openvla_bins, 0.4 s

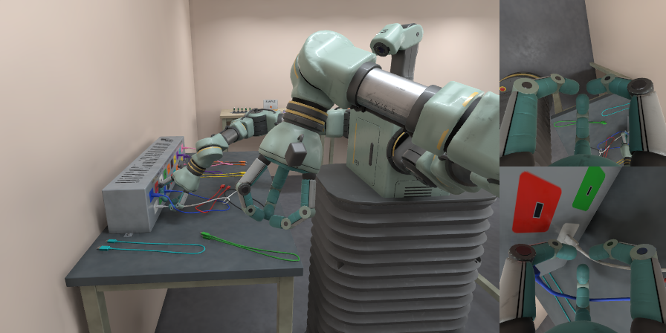R -276 127 1052, -61 76 22, 79 58 20, 21, tips 0 -17 133, 15 9 133, -18 10 132. L 24 82 466, -34 93 14, -86 -24 -45, 12, tips 0 14 132, 12 -7 132, -12 -7 133. Base. Camera 487, -2 -95 -30

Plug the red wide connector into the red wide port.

144 84 128 128 152 133 29 128 130 128 126 127 129 132 126 129 128 128 128 128 128 128 23 128 128 128 128 128 128 128 128 128 128 128 128
